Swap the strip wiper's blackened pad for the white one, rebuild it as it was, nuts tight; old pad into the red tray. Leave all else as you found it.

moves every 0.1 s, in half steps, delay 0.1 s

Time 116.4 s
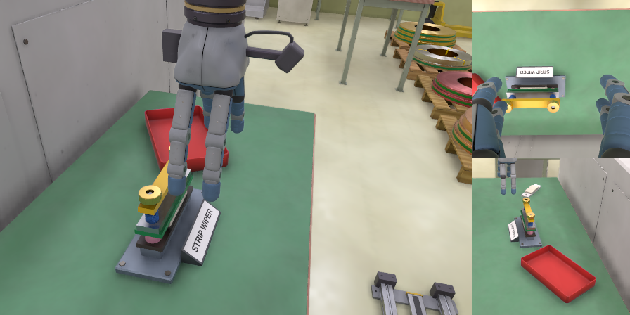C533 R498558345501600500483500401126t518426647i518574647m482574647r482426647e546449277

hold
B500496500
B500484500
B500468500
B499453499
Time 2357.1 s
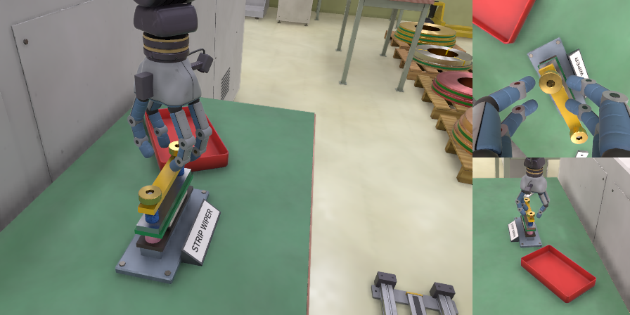C533 R481576372500600500583500444040t519472646i518528646m482528646r482472647e537456322

Rt500505500i500495500m500496500r500505500
Rt500508500i500492500m500492500r500505500
Rt500505500i500496500m500496500r500505500
Rt500505500i500496500m500496500r500505500
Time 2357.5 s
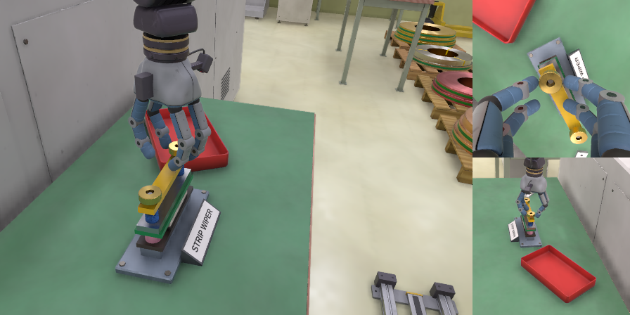C533 R481576372500600500583500444029t519478647i518522646m482522646r482477647e537456322

Rt499500500i500499500m500499500r500502500
Rt500504498i500494498m500494498r500506498
Rt500509497i500488496m500489496r500511496
R500500500500498500500t500512496i500484494m500485495r500515494
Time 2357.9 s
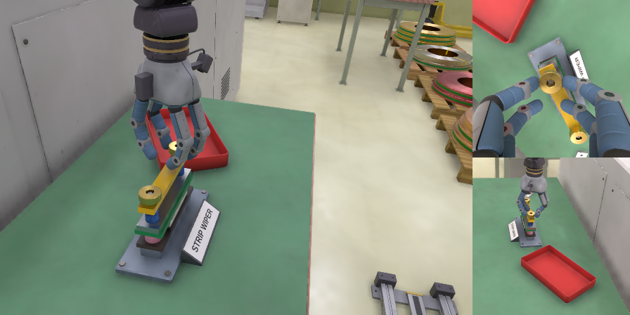C533 R481576372500600500583500445026t518479646i518521646m482517645r482483645e537456322

R502500500500490500500i500485495
R504500500500478500500t500512497i500484495m500492498
R506500497500460500500r500503500
R508500497500440500500t500512496i500484495
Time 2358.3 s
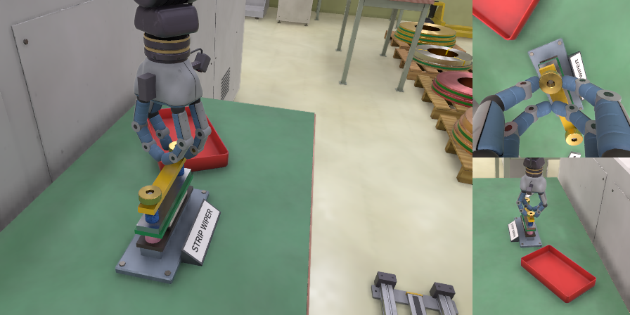C533 R481576372500600500591500458024t519480646i518520646m482507642r482493641e537456321

R514500496502414500500
R516500498502394500500t499510496i500485495m500499500r500501500
R518500502500382500500t499510497i500485495m500501500r500499500
R517500504500380500500t499509497i500487496
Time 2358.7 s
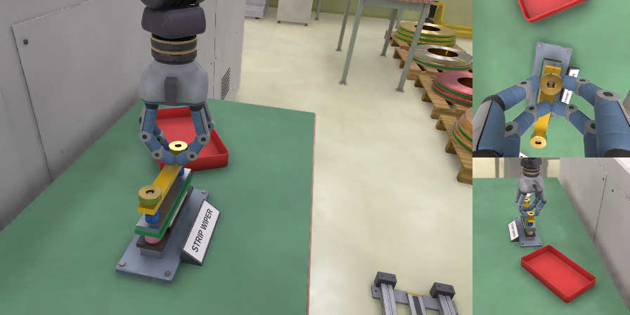C533 R484576371500600500597500524024t519480646i518520646m482507642r482493642e539455321

R515498508500380502500m500501500
R513500511500382500500t499509497i500487496r500499501
R510500515502382500500i500487496m500501501
R506500517502380500500t500508498i500487496
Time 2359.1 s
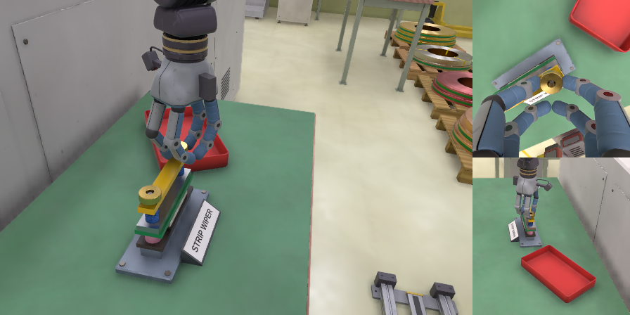C533 R487576373500600500557500582025t519480646i518521647m482508642r482492643e540455321

R504498518500380502500m500501501r500499500
R500500518500382500500t500507497i500488496m500501500r500499500
R500500516502382500500t499506498i500490497m500502501r500497501
R494500517502380500500t499504499i500493498m500505502r500495502
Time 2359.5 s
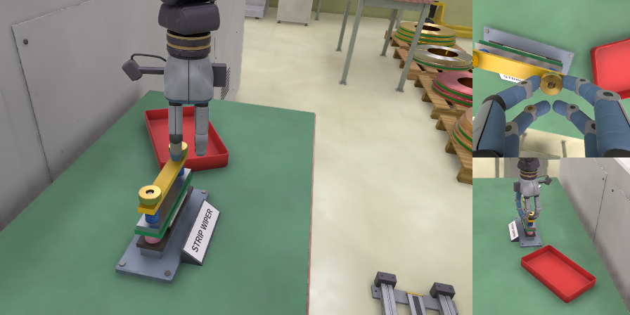C533 R487576377500600500468500595025t519480647i518521647m482509643r482490643e540456323

R490500515500380500500t499505498i500491497m500503501r500497501
R487500514500380500500t499507498i500489497m500501500r500500499
R485500508500382500500t499506498i500491497r500500499
R483498506502382500500t499508497i500488496m500497499r500503499
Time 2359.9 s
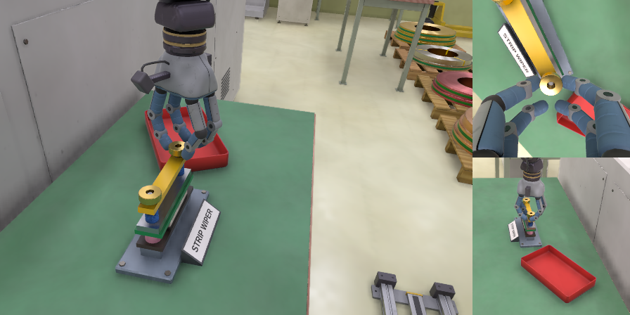C533 R485576379500600500413500549025t519480647i518520646m482512644r482488644e539457325

R482500504502382500500m500497499
R482500500502380502500t500509497i501487496m500497499r500503499
R482500498500380502500t499510496i501487495m500496498r500504498
R483500492500382500500i501488496m500499499r500501499
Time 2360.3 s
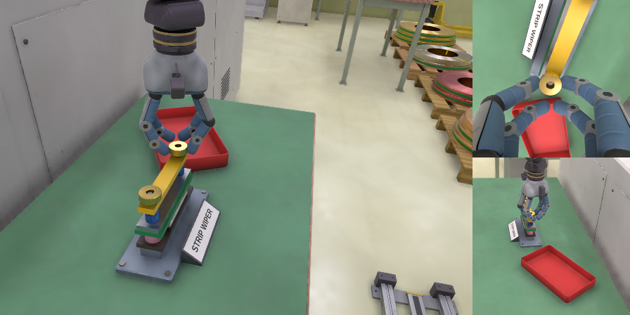C533 R482576380500600500408500460024t519480647i518519646m482509643r482491643e536458326

R485498492502382500500t499510497i501487496m500499500r500502500
R486498487502380502500t499512496i501486495m500498499r500502499
R492500483500380502500i501486495
R492500483500382502500i501485495m500497499r500502499
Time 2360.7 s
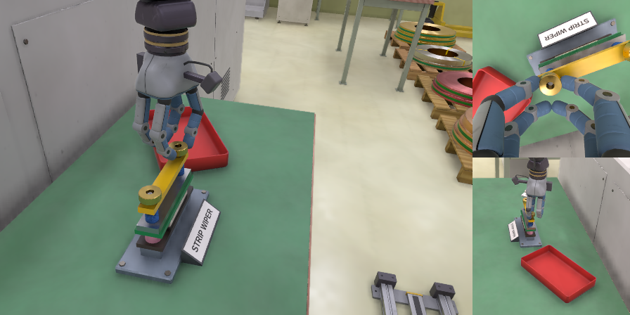C533 R479576377500600500468500405024t519479647i518519646m482507642r482493642e535458325

R498500482502382500500i501486495m500499500r500501500
R500500482502384500500t499511496i501486495
R502500486502402500500
R505500489500428500500i501487496m500501500r500499500
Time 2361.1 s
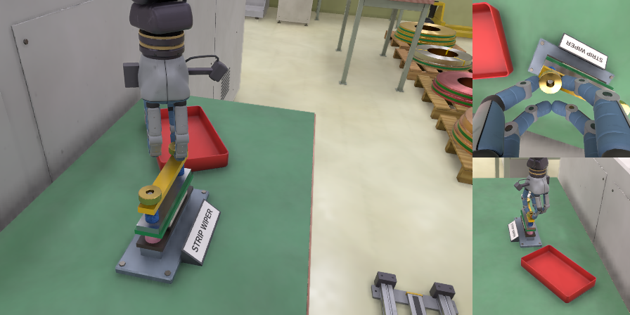C533 R479576374500600500543500410024t519479647i518520646m482507642r482493642e536457323

R505500495500460500500
R502500498
Rm500499500r500501500
Rt500512496i501485494m500497499r500503499
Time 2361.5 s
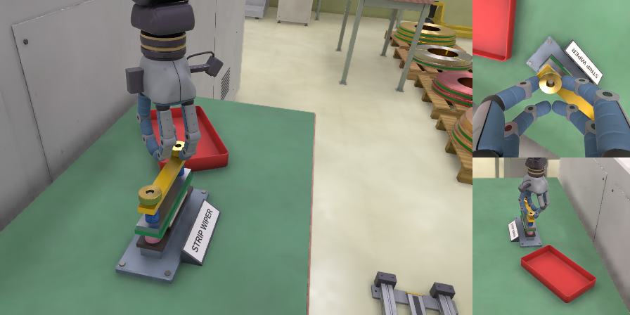C533 R480576373500600500558500418024t519480646i518520646m482508642r482492642e536457322

Rt500509497i501488496m500498499r500502499
R500500500500506500500t500503499i500496499m500500499r500500499
R498500502500514500500t500499500i500501500m500501500r500499500
R498500504500528500500m500502500r500498500
R497500506500544500500t500499500i500501500m500502501r500498501
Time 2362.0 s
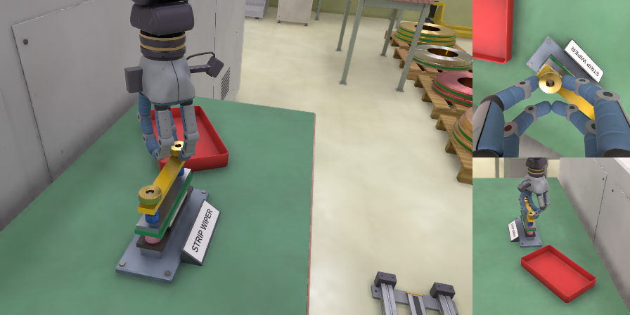C533 R479576374500600500549500413027t519478647i518521646m482508642r482492642e536457322

R497500510498572500500i500501500m500502501r500498501
R498500514498596500500t500497500i500503500m500504501r500496501
R500500516498610500500t500493500i500507500m500511502r500488502
R502500516500614500500i500506500m500515503r500485503
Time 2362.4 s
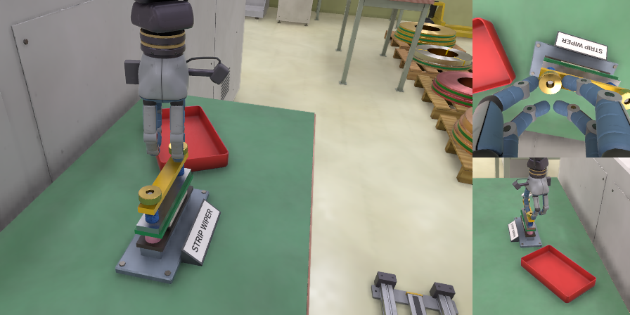C533 R479576376500600500491500400033t519474647i518524647m482512643r482488643e535458324

R506500517500614500500t500497500m500514503r500486503
R510500515500612498500m500510502r500491502
R512500513498612500500r500495501
R513502511498614500500r500497501
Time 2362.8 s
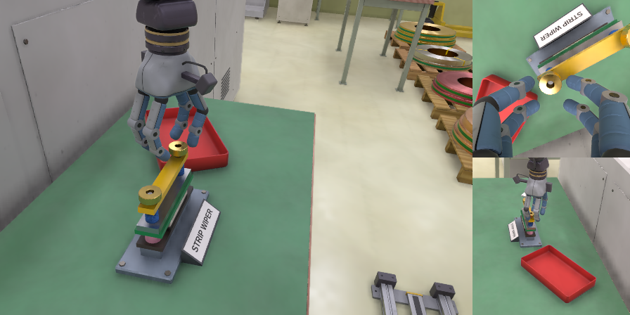C533 R480576379500600500423500437041t519471647i518528647m482526646r482474646e536458325

R515500508498614500500
R517500504500614498500
R518500500500614500500m500501500
R518502496500614500500
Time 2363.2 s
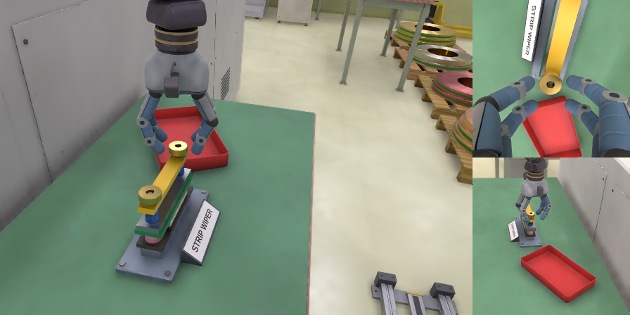C533 R484576380500600500401500512041t519471647i518528647m482527646r482472647e537458325

R515500494498612500500
R513500492498612500500
R513500488498614500500
R511500487500606500500
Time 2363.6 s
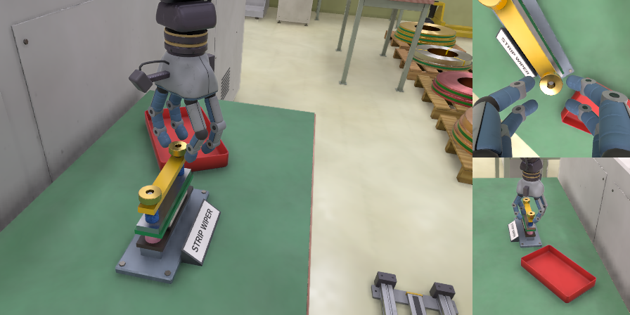C533 R487576379500600500439500579041t519471647i518528647m482528646r482472647e539456324

R505500489500568498500
R502500496500528500500
hold
hold
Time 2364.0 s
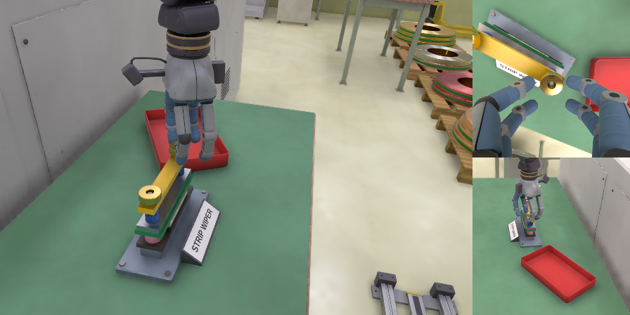C533 R488576377500600500465500594041t519471647i518528647m482528646r482472647e540456323

Rt500502500i500498500m500499501r500502500
Rt500506500i500495500m500496501r500505500
Rm500492500
Rt500505500i500495500m500494500r500505500
Rt500505500i500495500m500494500r500505500
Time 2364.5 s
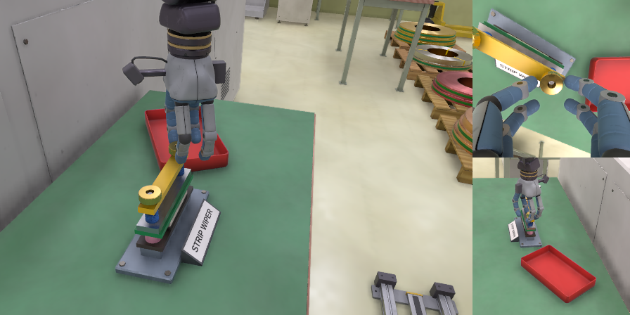C533 R488576377500600500465500594031t519477647i518524647m482523647r482476647e540456323

Rt500505500i500495500m500496500r500505500
Rt500502499i500497499m500496499r500503499
Rt500506497i500490496m500491496r500508497
Rt500510496i500484494m500486494r500513495
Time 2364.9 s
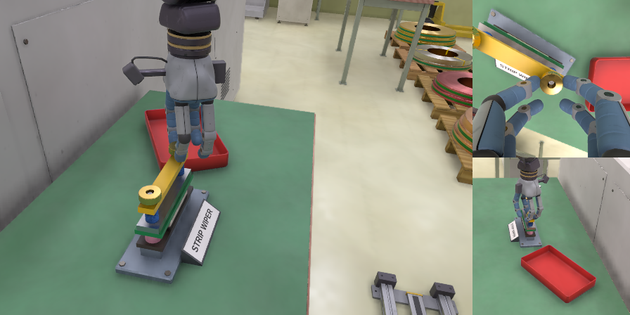C533 R487576377500600500465500594027t519479647i518522647m482518646r482481646e540456323

Rt500511496i500483494m500487495r500513495
Rt500512496i500483494m500491496r500510496
R500498502500490500500i500482494m500495498r500505498
R498498504500478500500m500497499r500503499
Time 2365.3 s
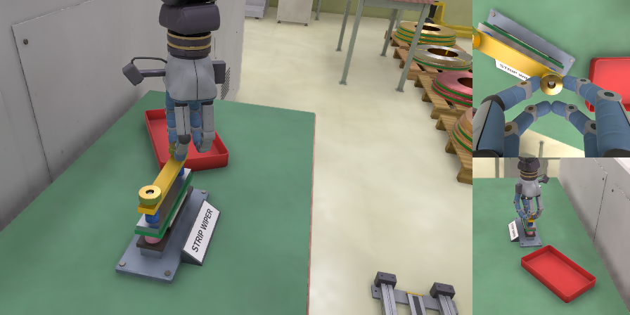C533 R487576377500600500465500594024t519481646i518521646m482506641r482493642e540456324

R497498506500458500500
R495498509500438500500
R491500509500414500500
R487500510502396500500i500484494
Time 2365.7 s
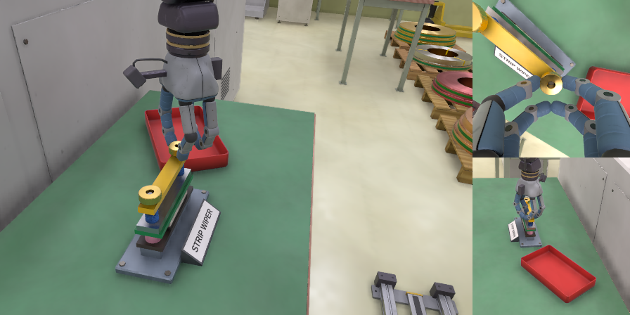C533 R487576378500600500441500581024t519480646i518520646m482506642r482493642e539456324

R485500508502386500500
R485498508502382500500t498510497i500486495m500498500r500502500
R485498506500382500500t498510497m500499500r500501500
R482500504500382502500i501488496
